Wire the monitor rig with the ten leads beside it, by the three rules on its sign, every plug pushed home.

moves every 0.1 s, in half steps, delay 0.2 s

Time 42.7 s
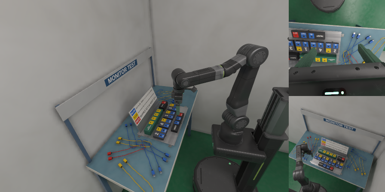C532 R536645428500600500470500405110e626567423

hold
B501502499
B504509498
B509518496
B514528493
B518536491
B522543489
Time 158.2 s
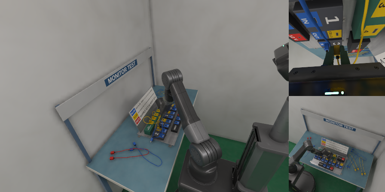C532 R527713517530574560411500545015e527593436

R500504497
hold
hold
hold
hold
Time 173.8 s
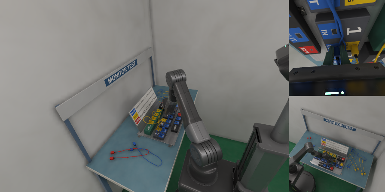C532 R537722512523585547411498546015e532595439

R500500497
hold
hold
hold
R500500497
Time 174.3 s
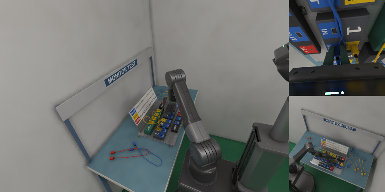C532 R537722512522586545411499546015e532594438

hold
R500498497499500498517
hold
hold
hold
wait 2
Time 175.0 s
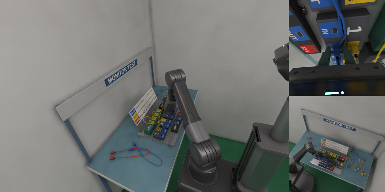C532 R537722512523586545411500546032e532594438

R498488494500500500493
R495472486
R492446474500496500500
R491426467497490500500
R495432472494482499500
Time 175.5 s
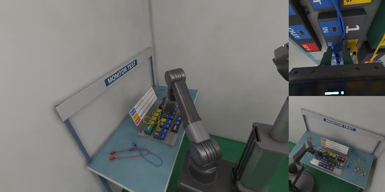C532 R536718510523586545411500545025e531592436

R499450481490474497500
R502466489488468496500
R503472493488468496500
R502478496489468495500
R502480496489468495500
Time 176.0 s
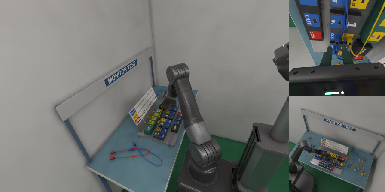C532 R535704506516589543404504528025e533581424

R503482498489468495500
R506484498488466496500
R504484499488464496500
R506486501488460496500
R507488503487458495500
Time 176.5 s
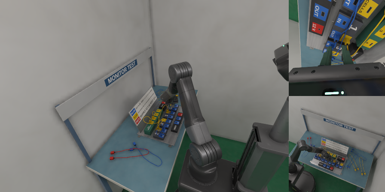C532 R536699505506593536401508495025e535578421

R508490504484454494500
R507494507484450494500
R509498509483446493500
R510504510480442492500
R511514512478440493500
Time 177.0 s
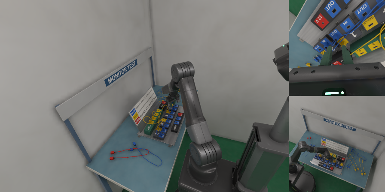C532 R537697507498597524412509454025e539578423

R511530512478438493500
R511544512481440494500
R509556509487458495500
R506560505493476497500
R503544500
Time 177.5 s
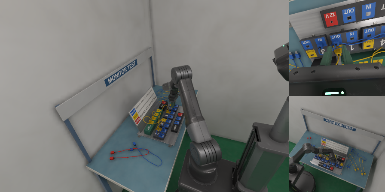C532 R540703510496600505445502416025e540587434

R502524499
hold
R500500497500500500500
hold
hold
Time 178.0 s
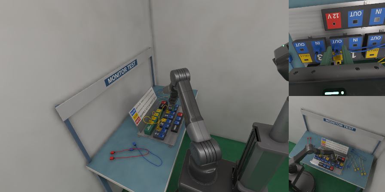C532 R541713511497600501455500411025e539594440

R500506497
R500514497
R500528497
R499536498
R499538498502500499500
R499532498
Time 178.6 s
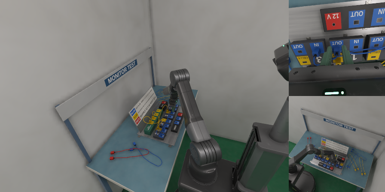C532 R541716511497600501455499411025e539596441

R500522497
R499512498501500502500
R492504503
R485502506
R478502511
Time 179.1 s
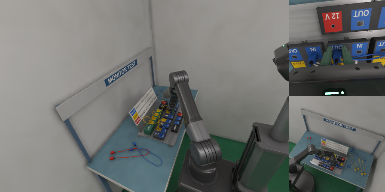C532 R540724511497600502455500411025e538600445

R475502510
R475502510
R475500510
R478490511
R489478505
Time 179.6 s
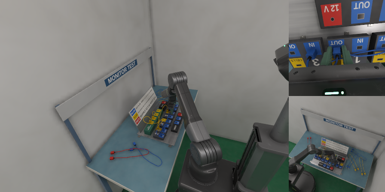C532 R537724513498600501454500411025e536601445

R508478494
R518490487
R516498489
hold
hold
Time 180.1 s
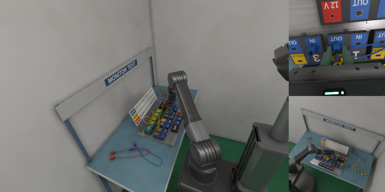C532 R536721513497600502455500411025e536599444

R500496497500500500475
hold
hold
hold
hold
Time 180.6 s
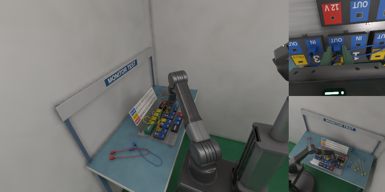C532 R537721513497600502455500411023e537599444

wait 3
R500510497
R502520499
R502530499
R500534497
R500534497
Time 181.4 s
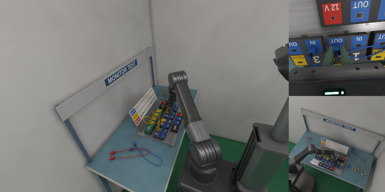C532 R537722513496600502455500411017e537600444

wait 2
R500524497
R500514497
R500506497
R500498497499500498515
hold
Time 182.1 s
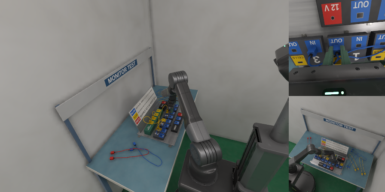C532 R537722513496600502455500411017e537600444

hold
hold
hold
hold
hold
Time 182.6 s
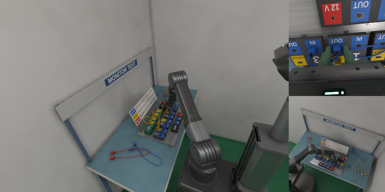C532 R537722513496600502455500411032e537599444

hold
R502486499
R500470497500502500503
R499440491497504500500
R495420482493510500500
R486424473483528504500
R477446467473546507500
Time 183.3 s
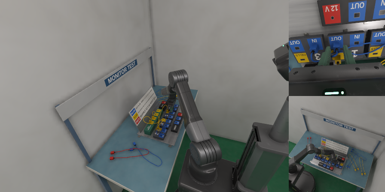C532 R537717513497600502454500411032e537596441

R468464461467552506500
R459470456466554507500
R447474449466554507500
R439478445466554507500
R430480439466554507500
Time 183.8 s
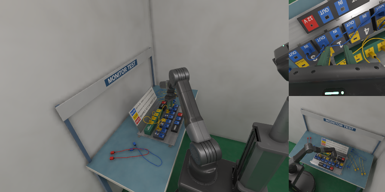C532 R530701504489597481425479438035e537592438

R424482436466554507500
R413484432466554507500
R404488426467554509500
R396490422469552507500
R393490421469550507500
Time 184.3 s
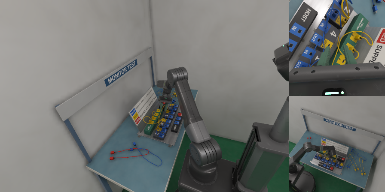C532 R510696489469587462408463490035e534590435

R392492419471548508500
R393494421473546507500
R392498422473542507500
R391500425475540506500
R394502426477540506500
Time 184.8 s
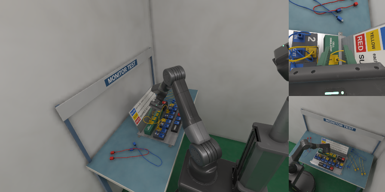C532 R482694468446574460417462542035e527584427

R394504426477540506500
R394508426477540506500
R394512426477538506500
R397516426477538506500
R398520428478538503500
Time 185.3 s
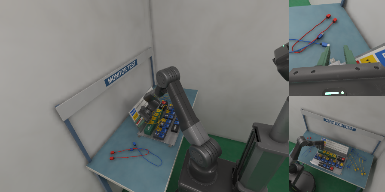C532 R453695449429562467441472576035e518582418

R397524430478538503500
R399530429479538505500
R403542431479538505500
R409552437479536505500
R423564446485526503500
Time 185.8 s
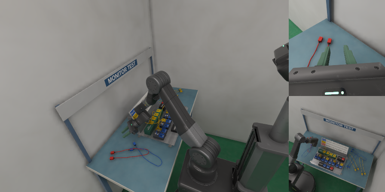C532 R428700432419554480468487594035e503585411

R441570458491516501500
R464562474
R485550486
R495532493
R499520496
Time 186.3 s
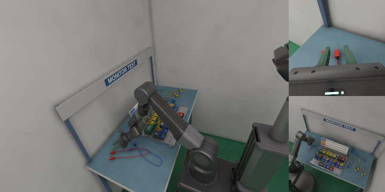C532 R407717418414550492492501600035e486598410

hold
hold
hold
hold
hold
R503500500
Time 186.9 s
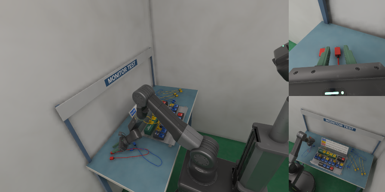C532 R406722417414550492491500600035e483602411

hold
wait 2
R494508499
R489518498
R485530496
R487534495501498502500
